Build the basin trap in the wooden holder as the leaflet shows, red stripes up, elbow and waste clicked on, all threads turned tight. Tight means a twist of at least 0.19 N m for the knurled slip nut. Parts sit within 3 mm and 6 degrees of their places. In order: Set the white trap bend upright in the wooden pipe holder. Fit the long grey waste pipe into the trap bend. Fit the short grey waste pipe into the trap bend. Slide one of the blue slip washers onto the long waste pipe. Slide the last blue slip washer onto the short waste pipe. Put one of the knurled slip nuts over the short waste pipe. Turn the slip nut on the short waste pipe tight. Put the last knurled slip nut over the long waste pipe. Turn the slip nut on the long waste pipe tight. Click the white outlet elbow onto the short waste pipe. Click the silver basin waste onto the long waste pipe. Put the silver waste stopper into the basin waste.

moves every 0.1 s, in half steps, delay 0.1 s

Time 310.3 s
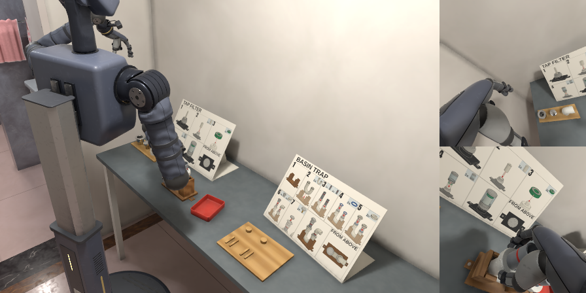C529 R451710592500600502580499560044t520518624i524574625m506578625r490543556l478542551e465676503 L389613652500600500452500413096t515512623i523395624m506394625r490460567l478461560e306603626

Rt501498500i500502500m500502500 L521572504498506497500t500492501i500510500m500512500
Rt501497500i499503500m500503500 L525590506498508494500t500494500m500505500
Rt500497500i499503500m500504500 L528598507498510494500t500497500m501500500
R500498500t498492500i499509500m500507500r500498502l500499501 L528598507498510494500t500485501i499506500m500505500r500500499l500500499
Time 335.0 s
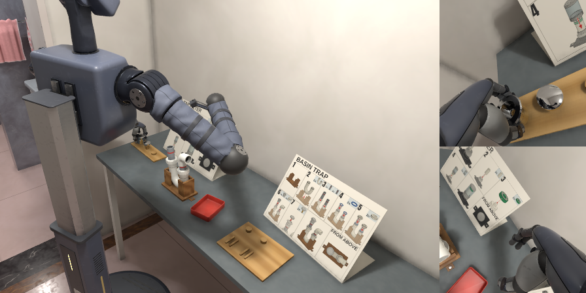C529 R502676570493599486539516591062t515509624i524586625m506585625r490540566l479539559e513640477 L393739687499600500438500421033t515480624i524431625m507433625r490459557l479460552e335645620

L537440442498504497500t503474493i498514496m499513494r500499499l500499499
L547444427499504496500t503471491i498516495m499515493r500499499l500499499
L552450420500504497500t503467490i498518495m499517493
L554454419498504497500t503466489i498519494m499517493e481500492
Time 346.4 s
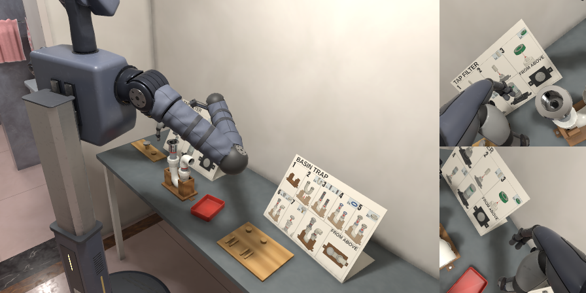C529 R502676570493599486539516591062t515509624i524586625m506585625r490540566l479539559e513639477 L441693614503600501426503433076t515499625i524408626m506408626r490460567l479461560e342655612

L456544588501498502500
L454544588501498502500
L452544586500498500500
L451546587498498501500
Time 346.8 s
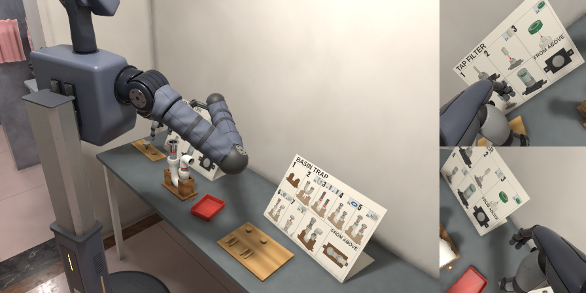C529 R502676570493599486539516591062t515509624i524586625m506585625r490540566l479539559e513639477 L432701630501600501426502432076t515499625i524408626m506408626r490460567l479461560e333652614

L450546586498498501500
L450542586500496500500
L450542583e480478510
L450544583500498500500
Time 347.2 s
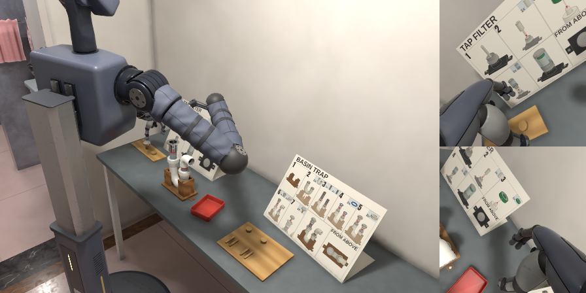C529 R502676570493599486539516591062t515509624i524586625m506585625r490540566l479539559e513639477 L421711649501600500428501431076t515499625i524408626m506408626r490460567l479461560e326648615

L447544583
L446544581498498501500
L448544577
L462544556
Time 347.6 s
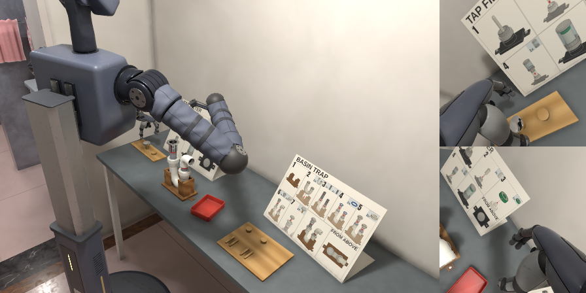C529 R502676570493599486539516591062t515509624i524586625m506585625r490540566l479539559e513639477 L408722669500600499428499430076t515499625i524408626m506408626r490460567l479461560e324643618

L479540531
L491524512
hold
hold
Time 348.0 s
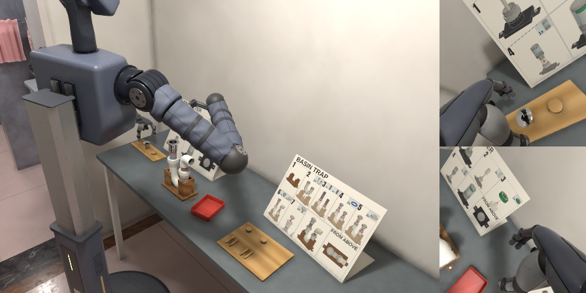C529 R502676570493599486539516591062t515509624i524586625m506585625r490540566l479539559e513639477 L405728673500600499428500430076t515499625i524408626m506408626r490460567l479461560e327644619

L499500498501498502500
hold
L500500500500500500500
hold
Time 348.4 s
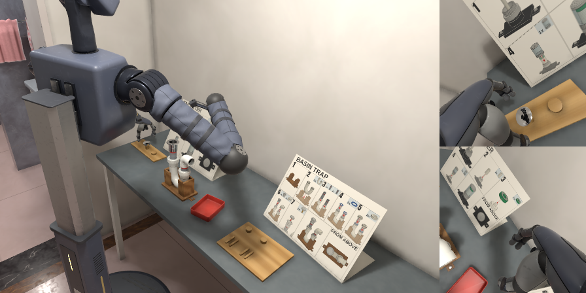C529 R502676570493599486539516591062t515509624i524586625m506585625r490540566l479539559e513639477 L405728673499600500429499430076t515499625i524408626m506408626r490460567l479461560e327644618

hold
L502510499t500496500i500503500m500504500
L502520499i500504500m500505500
L502526499t500496500i500504500m500505500
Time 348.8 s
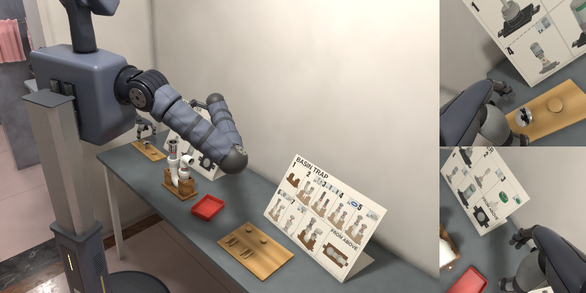C529 R502676570493599486539516591062t515509624i524586625m506585625r490540566l479539559e513639477 L405730673500600500429499430071t515496625i524410626m506411626r490460567l479461560e328645618

L501526502t500496500i500504500m500505500
L500524500t500496500i500504500m500505500
L500522500t500496500i500505500m500505500
L500516500t500496500i500504500m500505500
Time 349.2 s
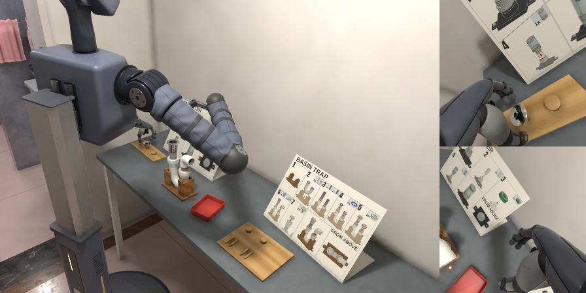C529 R502676570493599486539516591062t515509624i524586625m506585625r490540566l479539559e513639477 L405735673500600499429499430062t515493625i524415626m506416626r490460567l479461560e330647617

L500510500t500496500i500505500m500505500
L500504500t500496500i500505500m500506500
Lt500496500i500505500m500506500
Lt500496500i500505500m500506500
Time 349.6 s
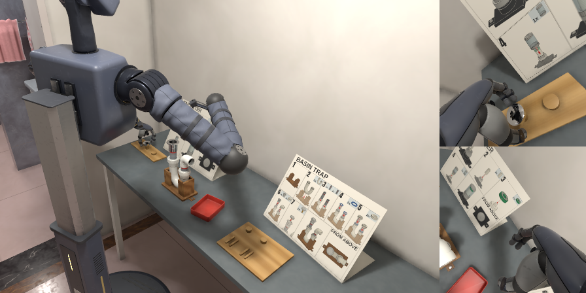C529 R502676570493599486539516591062t515509624i524586625m506585625r490540566l479539559e513639477 L405737673500600500429499430051t515488625i524421626m506423626r490460567l479461560e332648617

Lt500496500i500505500m500506500
Lt500496500i500505500m500506500
Lt500496500i500506500m500506500
Lt500495500i500506500m500506500
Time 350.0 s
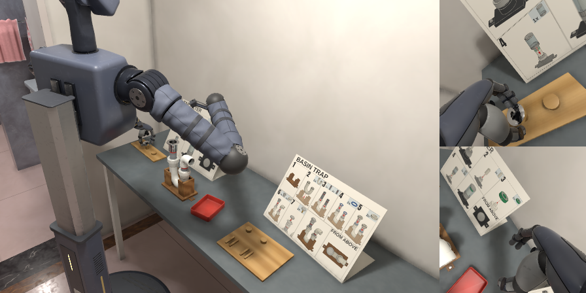C529 R502676570493599486539516591062t515509624i524586625m506585625r490540566l479539559e513639477 L405737673500600500429499430040t515483625i524427626m506430626r490460567l479461560e331648617

Lt499500500i500506500m500501500
Li500503500m500500499
Lt500494499m500504498r500500499l500500499
Lt501489499i499503499m500507498r500500497l500500498
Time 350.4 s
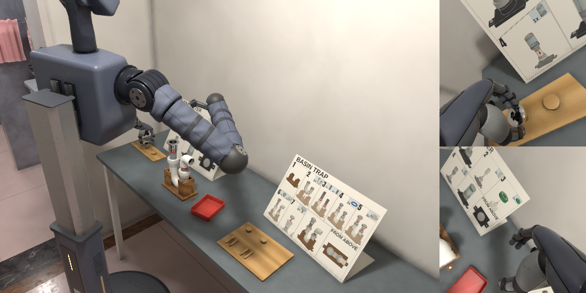C529 R502676570493599486539516591062t515509624i524586625m506585625r490540566l479539559e513639477 L405736673500600500429500430037t515483625i524431626m506431626r490460566l479461560e331648617

Ll501500497
Li499504499r500500497l501499497
Lr500500497
Lr500500497l501499498
Lr500500497l500500498
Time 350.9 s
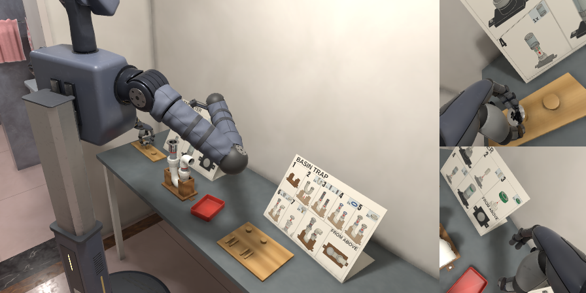C529 R502676570493599486539516591062t515509624i524586625m506585625r490540566l479539559e513639477 L405737673500600500429499430035t515482625i524431626m506432626r490460562l479460556e331648617

hold
Lr500499497l500500498
hold
L500496500
L499472498r500499498l500499499
L502444496
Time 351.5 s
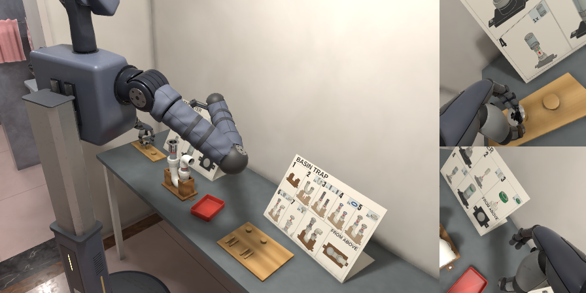C529 R502676570493599486539516591062t515509624i524586625m506585625r490540566l479539559e513639477 L405736673500600500429499430035t515482625i524431626m506432626r490459558l479460553e331648617

L510426483e463474511
L522420466t501490498r500498499l500499499
L536428445t501489498i500505499
L547440427t501488498
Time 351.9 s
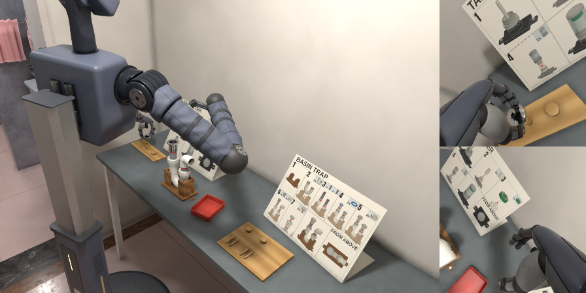C529 R502676570493599486539516591062t515509624i524586625m506585625r490540566l479539559e513640477 L407722670500600500429500430035t515482625i524431626m506432626r490458557l478459552e324643619

L551448419m500507498
L553446417t501488498
L551446419498502501500
L550446420e525506503
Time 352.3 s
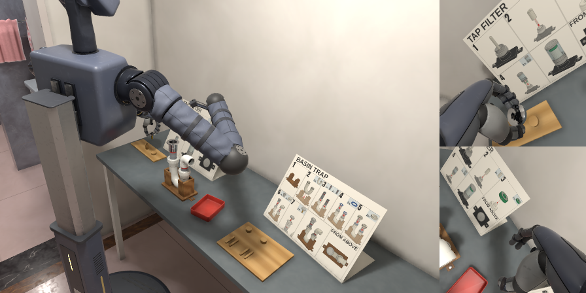C529 R502676570493599486539516591062t515509624i524586625m506585625r490540566l479539559e513640477 L418709653500600500429500430035t515481625i524431626m507432626r490457556l478458551e324645617

L550446417e531508504
L549446415e538512501
L549446415e546516501
L547446417e553516500
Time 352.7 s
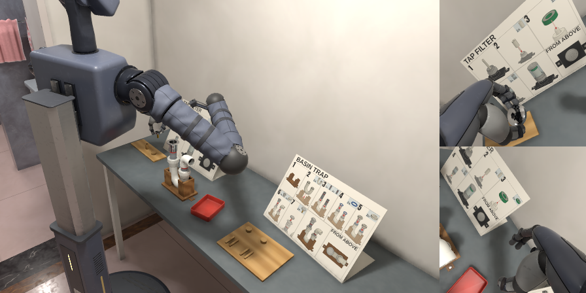C529 R502676570493599486539516591062t515509624i524586625m506585625r490540566l479539559e513639477 L429697635500600500428499430035t515481625i524431626m507432626r490457556l478458551e331647617

L546446415498502501500
L546446415
L545448413
L545448413
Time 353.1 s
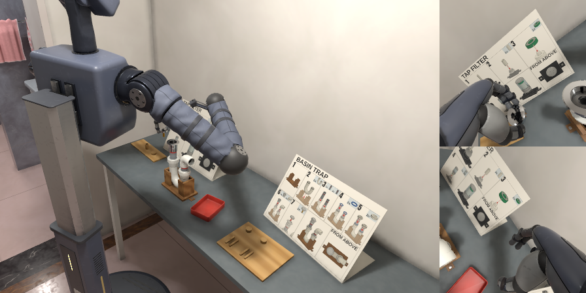C529 R502676570493599486539516591062t515509624i524586625m506585625r490540566l479539559e513639477 L440686617499600499428499431035t515481625i524431626m507432626r490457556l478458551e344651617

L544450412e585506486
L542454416e585502483
L532478436
L518502461
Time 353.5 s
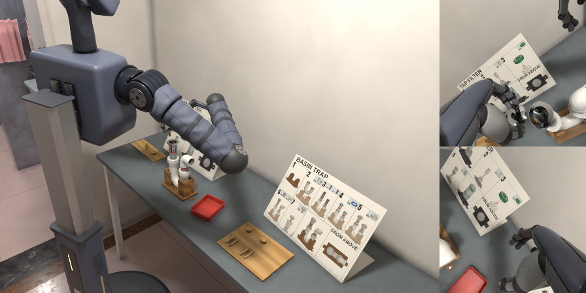C529 R502676570493599486539516591062t515509624i524586625m506585625r490540566l479539559e513639477 L449675598499600499428499431035t515481625i524431626m507432626r490457556l478458551e362653614

L507508482t502490498m499506498
L500504497499502498500t502491499i499504499
Lm499505499
Lt500491499
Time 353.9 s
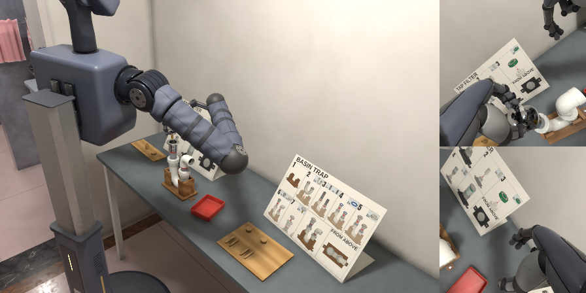C529 R502676570493599486539516591062t515509624i524586625m506585625r490540566l479539559e513639477 L452675593499600499427499431035t516482624i524431626m506432626r490457556l478458551e366654611

L502500499
L503510500498500501500
L504520502
L501524504
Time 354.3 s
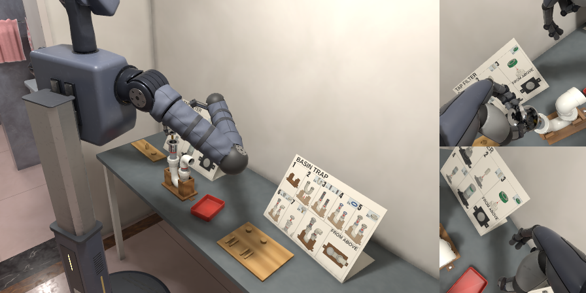C529 R502676570493599486539516591062t515509624i524586625m506585625r490540566l479539559e513639477 L452676593499600498427498431035t516482625i524431626m506432626r490457556l478458551e366654611

L498520501
L499518498
L499516498
L500516500
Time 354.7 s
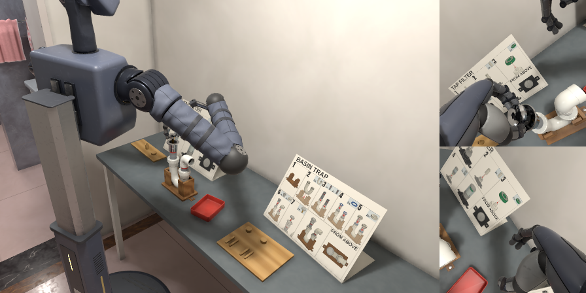C529 R502676570493599486539516591062t515509624i524586625m506585625r490540566l479539559e513639477 L452681593499600498427498431035t516482625i524431626m506432626r490457556l478458551e364655610

L500516500
L500514500t499491498m501504498
L500514500
hold
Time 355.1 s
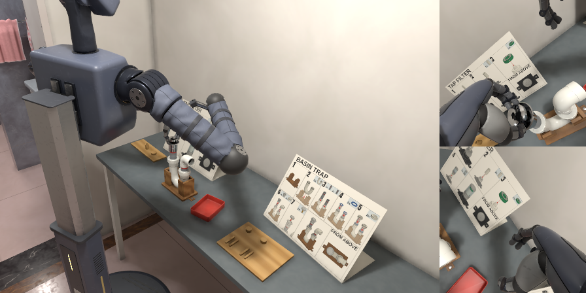C529 R502676570493599486539516591062t515509624i524586625m506585625r490540566l479539559e513639477 L452685593499600498427498431035t515482624i524431626m506432626r490457556l478458551e363657609

hold
hold
Lt500496500i500502500m500502500
Lt501500500i500501500m500501500
Lt500501500i500498500m500498500
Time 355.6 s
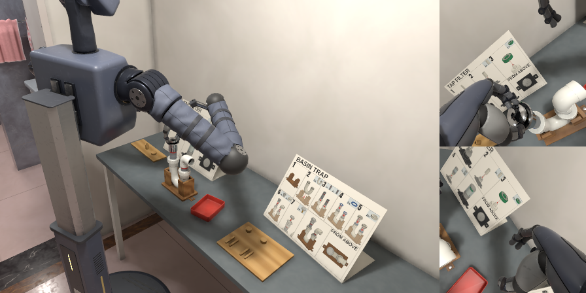C529 R502676570493599486539516591062t515509624i524586625m506585625r490540566l479539559e513639477 L452686593499600498427498431035t515482624i524431626m507432626r490457556l478458551e363657609

Lt500502500i500497500m500497500
Lt500503500i500496500m500495500
Lt500507500i500490500m500488500r500501502l500500501
Lt500505500i500490500m500487500r500502504l500501504
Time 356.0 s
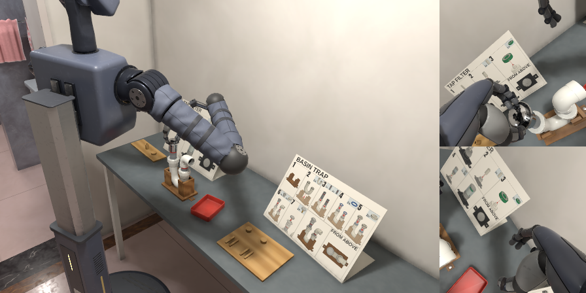C529 R502676570493599486539516591062t515509624i524586625m506585625r490540566l479539559e513639477 L452686593499600498427498431043t515485624i524427626m507428626r490457556l478458551e363657609

Lt500501500m500492500r500501503l500501503
Lm500498500r500501506l501502505
Ll501500503
Lr500501505
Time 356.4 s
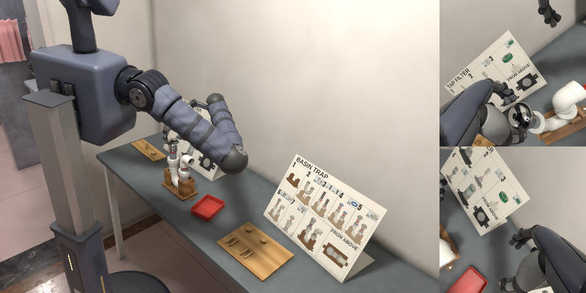C529 R502676570493599486539516591062t515509624i524586625m506585625r490540566l479539559e513639477 L452686593499600498427498431055t515488624i524418626m507418626r490459562l478460556e363657609

Ll500500502
hold
hold
L500486500
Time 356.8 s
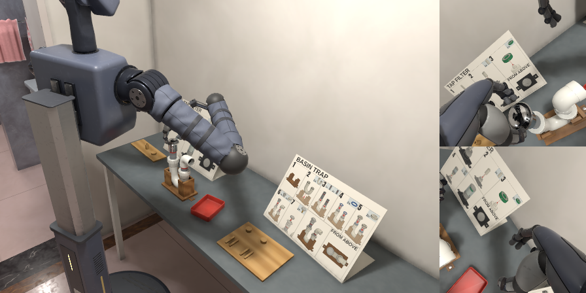C529 R502676570493599486539516591062t515509624i524586625m506585625r490540566l479539559e513639477 L452686593499600498427498431054t515488624i524418626m507418626r490460566l478460559e363657609

L500462500l501501501
L492438493e521482514
L477426480498500501500e521482514
L467432470
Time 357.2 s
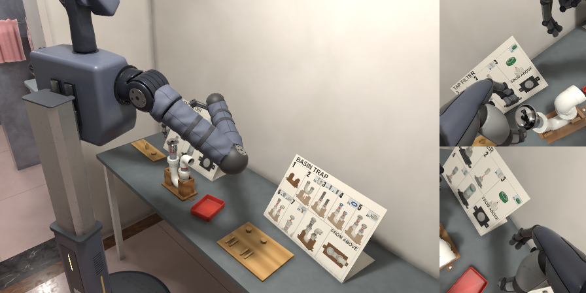C529 R502676570493599486539516591062t515509624i524586625m506585625r490540566l479539559e513639477 L451676592499600498427498431054t515488624i524418626m507418626r490460566l479461560e365655611

L467452470500500500500
L473474478
L487490490501500502500
hold
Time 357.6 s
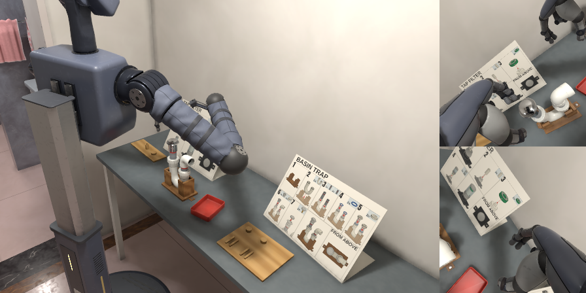C529 R502676570493599486539516591062t515509624i524586625m506585625r490540566l479539559e513639477 L445667586499600498427498431054t515488624i524418626m507418626r490460566l479461560e367654611

hold
hold
L505520506500502500500t500508500i500492500m500492500
L512542513500506497500t500512500i500488500m500489500
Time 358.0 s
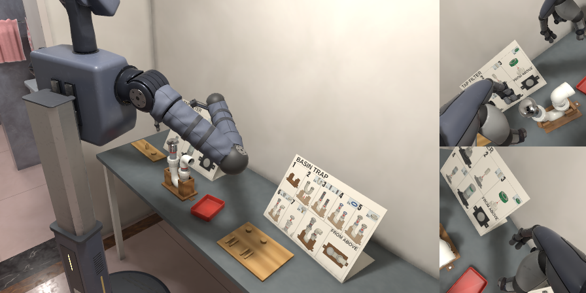C529 R502676570493599486539516591062t515509624i524586625m506585625r490540566l479539559e513639477 L445667586499600498427498431055t515488624i524418626m507418626r490460566l479461560e368654611

L523558520500510497500
L529564525499514498500
L524558522500512500500e482500506
L515542514500506500500
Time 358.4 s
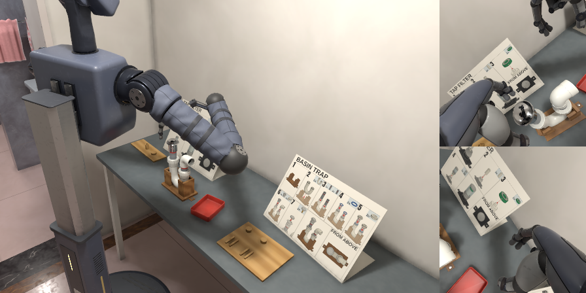C529 R502676570493599486539516591062t515509624i524586625m506585625r490540566l479539559e513639477 L450680591499600498422498438077t515499624i524407626m507407626r490460566l479461560e363655611

L509520506
L503508500
L499514498
L499526498
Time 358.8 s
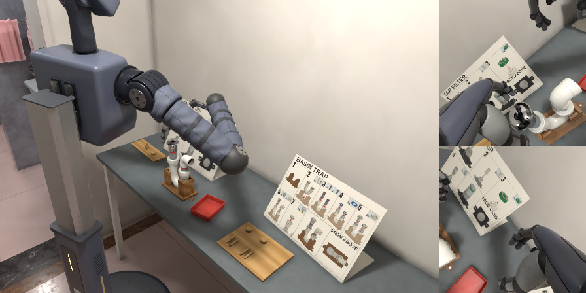C529 R502676570493599486539516591062t515509624i524586625m506585625r490540566l479539559e513640477 L452685592499600498421498439078t515499624i524407626m507407626r490460566l479461560e361655612

L500534500
L500534500
L497534500
L499530498
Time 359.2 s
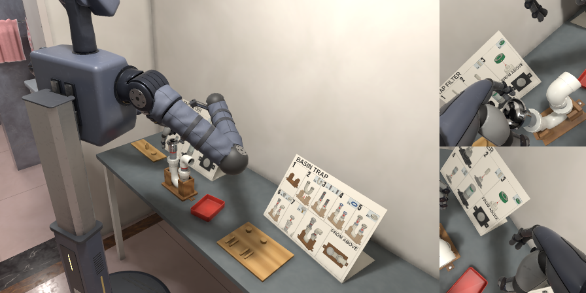C529 R502676570493599486539516591062t515509624i524586625m506585625r490540566l479539559e513640477 L452692592499600498421498439078t515500624i524407626m507407626r490460566l479461560e359657610

L500522500
L500512500
L498506501
hold
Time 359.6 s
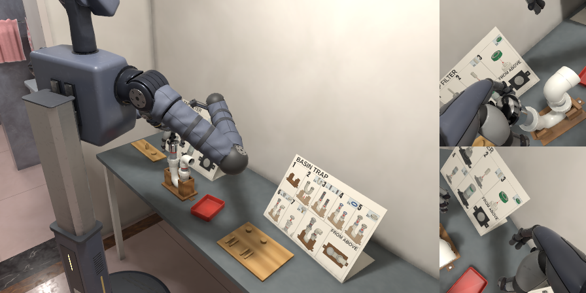C529 R502676570493599486539516591062t515509624i524586625m506585625r490540566l479539559e513640477 L452696592499600498421498439078t515500624i524407626m507407626r490460566l479461560e358659608

L500500500500502500500
hold
hold
Lt500495500i500503500m500504500
hold
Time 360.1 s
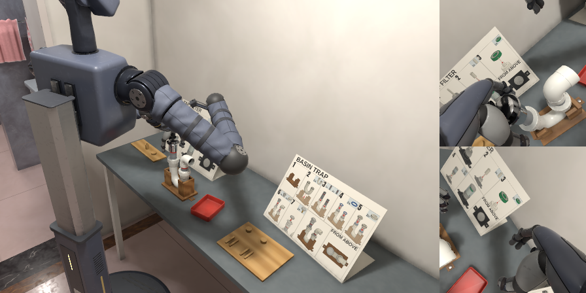C529 R502676570493599486539516591062t515509624i524586625m506585625r490540566l479539559e513640477 L452696592499600498420498439077t515499624i524407626m507407626r490460566l479461560e358658609

Lt500495500i500503500m500504500
Lt500495500i500503500m500505500
Lt500495500i500503500m500505500
Lt500495500i500503500m500505500
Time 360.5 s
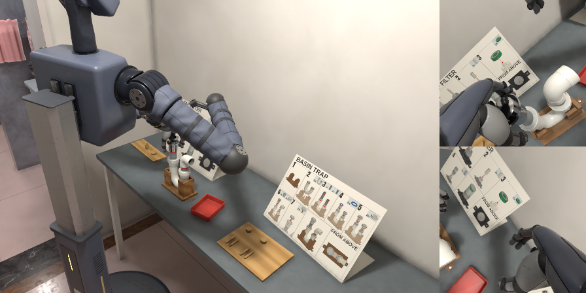C529 R502676570493599486539516591062t515509624i524586625m506585625r490540566l479539559e513640477 L452696592499600498420498439066t515493624i524411626m507413626r490460566l479461560e358658609

Lt500496500i500504500m500505500
Lt500496500m500506500
Lt500496500i500504500m500506500
Lt500496500i500504500m500506500
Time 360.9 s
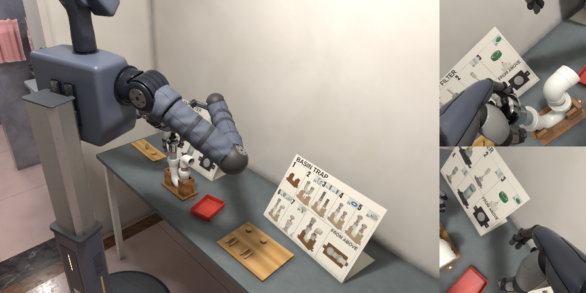C529 R502676570493599486539516591062t515509624i524586625m506585625r490540566l479539559e513640477 L452696592499600498420498439055t515488624i524415626m507420626r490460566l479461560e358658609

Lt500496500i500504500m500506500
Lt500496500i500505500m500506500
Lt500496500i500505500m500506500
Lt500496500i500506499m500506499
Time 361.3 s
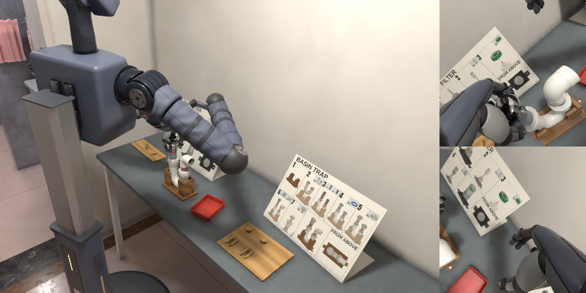C529 R502676570493599486539516591062t515509624i524586625m506585625r490540566l479539559e513640477 L452696592499600498420498439044t515483624i524421626m507428626r490460566l479461560e358658609

Lt500496500i500506499m500503499
Lt500501500i500505500m500501499
Li500504501
Li500504501
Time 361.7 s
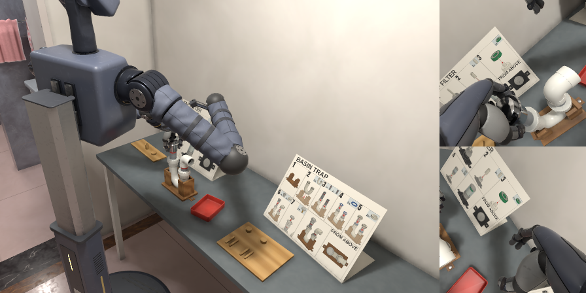C529 R502676570493599486539516591062t515509624i524586625m506585625r490540566l479539559e513640477 L452696592499600498420498439039t515482624i524427625m507429626r490460566l479461560e358658609

Li500506500
Li500504500
Lt501486498i499507498m499506498r500500499l500500499
Lt502472493i498513496m499512496r500500497l500500497
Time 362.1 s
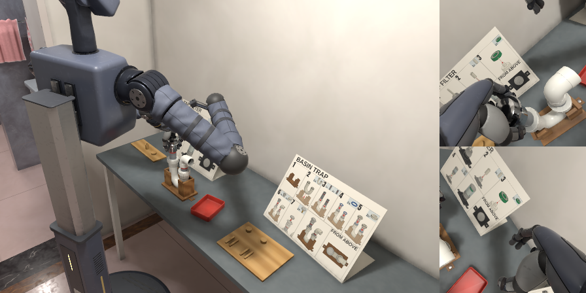C529 R502676570493599486539516591062t515509624i524586625m506585625r490540566l479539559e513640477 L452696592499600498420498439036t515482624i524431626m506430625r490460566l479461560e358658609

Lt503464488i497518494m499516494
Lt503467489i497519494m500516494r500500497l501500497
Lt503467489i497521493m500518493r500500497l501499497
hold
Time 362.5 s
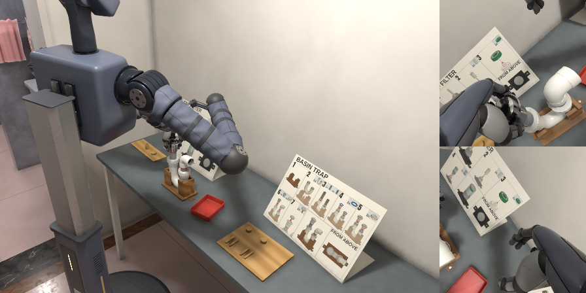C529 R502676570493599486539516591062t515509624i524586625m506585625r490540566l479539559e513640477 L452696592499600498420498439032t515478624i524431626m506431625r490460562l479461556e358658608

Lr500500497l500500498
Lr500500497l500500498
L501498494502500499500
L501498492
